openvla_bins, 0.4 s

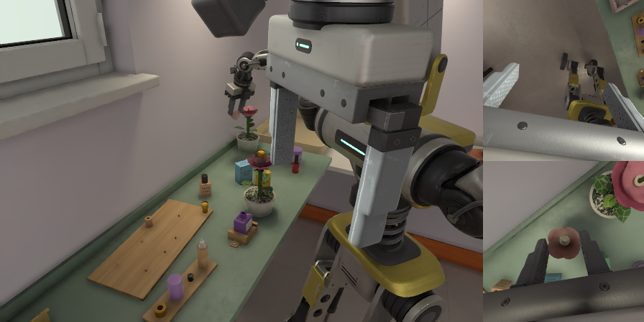R -24 -201 1306, -20 73 65, 77 -29 57, 40. L 61 17 265, -1 89 47, -36 -44 82, 110. Base. Camera 655, 1 -89 -46

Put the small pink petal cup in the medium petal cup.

157 84 177 129 124 126 91 128 128 128 128 128 128 255 128 128 128
